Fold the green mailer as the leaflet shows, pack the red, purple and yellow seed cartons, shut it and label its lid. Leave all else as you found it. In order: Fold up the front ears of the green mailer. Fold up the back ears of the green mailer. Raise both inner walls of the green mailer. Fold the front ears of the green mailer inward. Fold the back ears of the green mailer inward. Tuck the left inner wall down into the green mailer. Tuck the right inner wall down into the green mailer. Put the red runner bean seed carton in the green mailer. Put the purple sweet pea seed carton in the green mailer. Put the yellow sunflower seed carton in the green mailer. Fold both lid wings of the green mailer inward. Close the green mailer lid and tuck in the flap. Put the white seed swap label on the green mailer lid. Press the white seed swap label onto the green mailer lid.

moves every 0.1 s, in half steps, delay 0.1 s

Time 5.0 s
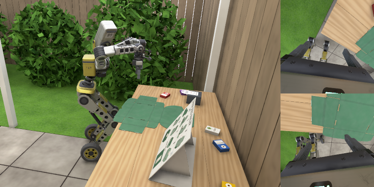C523 R502634649500600500513500401110e435586622 L507639730500600500513500401110e479595795

hold
R500496500 L500496500
R500488500e500488500 L500488500e500488500
R500478500e500476500 L500478500e500476500
R500468500e500466500 L500468500e500466500
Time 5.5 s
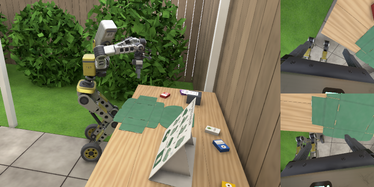C523 R502631649500600500513500401110e435583622 L508636730500600500513500401110e479592795

R500460500e500462500 L500460500e500462500
R500450500e499456502 L500450500e499456497
R500452500e499456502 L500450500e499456497
R500458500e500458500 L500458500e500458500
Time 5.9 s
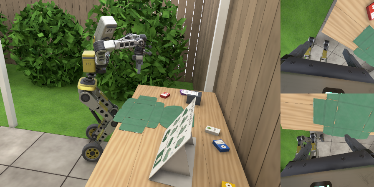C523 R502621649500600500513500401110e435574623 L508626730500600500513500401110e478583795

R500458500e500458500 L500458500e500458500
R500458500e500458500 L500458500e500458500
R500458500e500458500 L500458500e500458500
R500460500e500460500 L500462500e500460500
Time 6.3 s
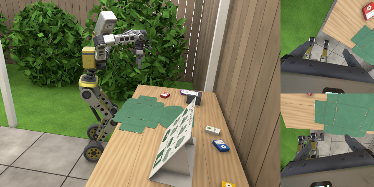C523 R502611649500600500513500401110e435565623 L508616730500600500513500401110e478574795

R500460500e500460500 L500460500e500460500
R500458500e500460500 L500458500e500460500
R500462500e500460500 L500460500e500460500
R500462500e500462500 L500462500e500460500
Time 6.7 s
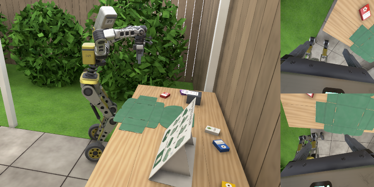C523 R502602649500600500513500401110e435556623 L507607730500600500513500401110e478565795

R500462500e500462500 L500462500e500460500
R500462500e500462500 L500462500e500462500
R500464500e500462500 L500464500e502464501
R500462500e500460500 L500462500e500462500
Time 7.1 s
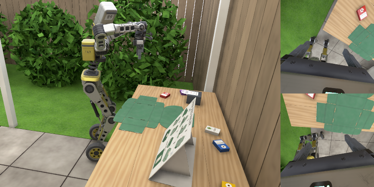C523 R502594649500600500513500401110e435547623 L507599730500600500513500401110e478557795

R500460500e500460500 L500460500e500460500
R500460500e500460500 L500462500e500460500
R500466500e501464498 L500468500e502462501
R500478500e500468496 L500476500e503468504
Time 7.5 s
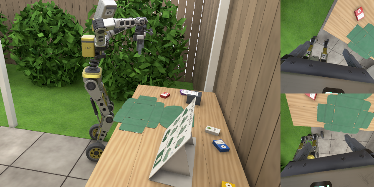C523 R502586649500600500513500401110e435539623 L507591730500600500513500401110e478548795

R500488500 L500486500
R500496500 L500496500
hold
hold
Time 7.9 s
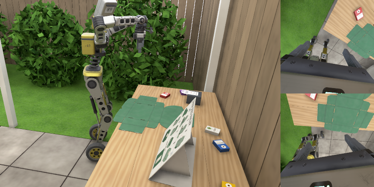C523 R502584649500600500513500401110e435537622 L508589730500600500513500401110e479546795

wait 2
B500500499
B500500494
B500500488
B500500481
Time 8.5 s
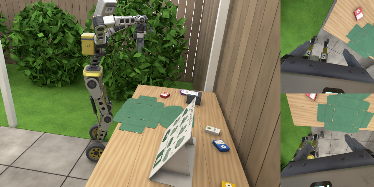C523 R501584648500600500512500401110e433536622 L507589729500600500512500401110e480546794

B500500475
B500500469
R498500499 B500500464
L499500497 B500500458
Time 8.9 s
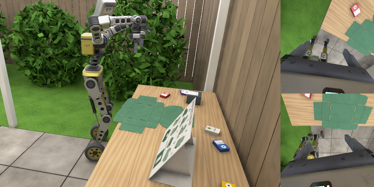C523 R494584640500600500504500400110e423537620 L506589721500600500504500400110e485546787

B500500452
B500500447
B500500443
B500500438
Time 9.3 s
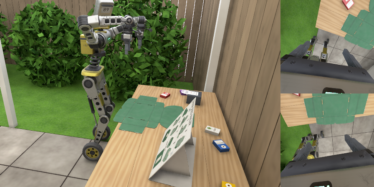C523 R478584628500600500488500401110e404537619 L503589706500600500489500401110e492546774

R498500499 B500500434
B500500430
B500500427
R500498500 B500500424
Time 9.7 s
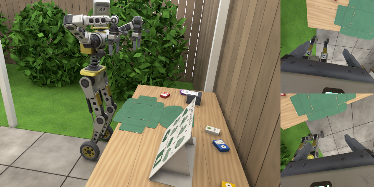C523 R453584616500600500468500405110e378537622 L494589686500600500468500405110e498546755

B500500421
B500500419
B500500418
B500500417
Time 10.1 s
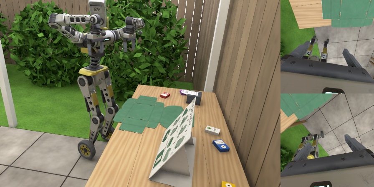C523 R423584608500600500446500416110e351537633 L479589667500600500446500416110e499546732

B500500416
B500500416
B500500416
B500500417
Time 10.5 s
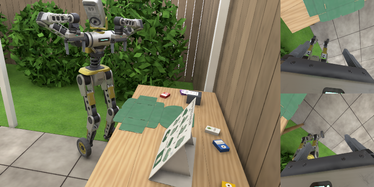C523 R389584608500600500426500432110e326537650 L459589650500600500426500432110e495546708

B500500419
B500500421
R500500500 B500500423
B500500425
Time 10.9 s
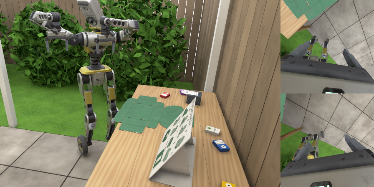C523 R358584616500600500412500453110e308537673 L436589640500600500412500452110e485546688

B500500429
B500500433
B500500436
B500500440
